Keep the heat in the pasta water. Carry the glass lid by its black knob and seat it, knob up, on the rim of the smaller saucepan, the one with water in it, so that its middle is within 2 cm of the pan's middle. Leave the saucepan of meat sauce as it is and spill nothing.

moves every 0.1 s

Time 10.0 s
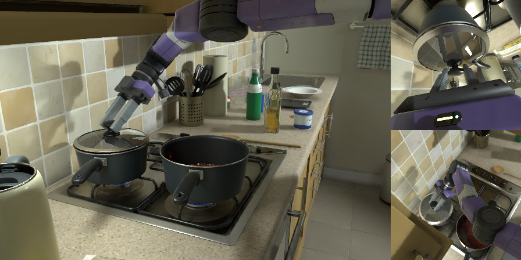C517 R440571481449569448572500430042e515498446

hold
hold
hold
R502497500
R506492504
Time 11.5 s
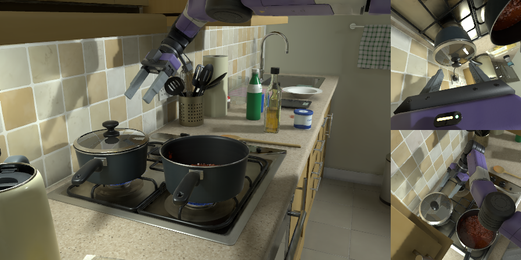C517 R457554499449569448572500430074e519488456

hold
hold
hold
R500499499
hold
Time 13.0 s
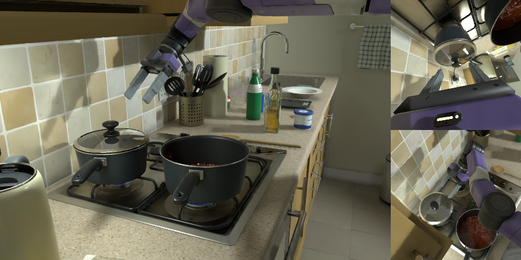C517 R457555498449569448572500430074e519488456

hold
hold
hold
hold
hold
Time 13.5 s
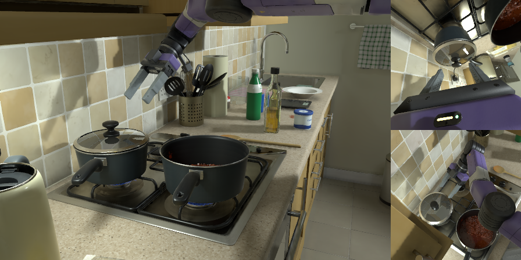C517 R457555498449569448572500430074e519488456

done
